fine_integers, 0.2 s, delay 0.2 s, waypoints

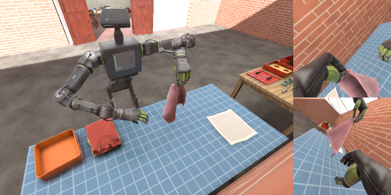R 520 -64 948, 15 45 -88, 28 84 47, 50, tips 15 14 124, 21 79 126, 4 79 125, -12 80 121, -28 82 110. L 534 161 1161, 23 -9 -97, -90 36 -25, 0, tips 12 -38 125, 20 -52 126, 3 -55 127, -13 -47 122, -27 -49 109. Base. Camera 990 -262 1607, -66 33 -68, 44 90 0
51978,-6416,94844,4833,29391,7321,4997,1506,1434,12440,2099,7950,12566,413,7911,12505,-1249,7968,12124,-2768,8171,10950,53426,16057,116108,-16750,24665,-3158,46,1245,-3784,12478,2032,-5204,12588,315,-5457,12686,-1283,-4696,12180,-2746,-4907,10944,0,0,0

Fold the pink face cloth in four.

51937,-6362,94736,4832,29390,7321,5004,1512,1422,12440,2095,7955,12563,417,7917,12501,-1244,8037,12113,-2776,8186,10949,53517,16146,116092,-16674,24697,-3046,0,1954,-7135,10834,1940,-3297,11695,458,-4286,12090,-1282,-4686,12178,-2747,-4901,10944,-6,2,2
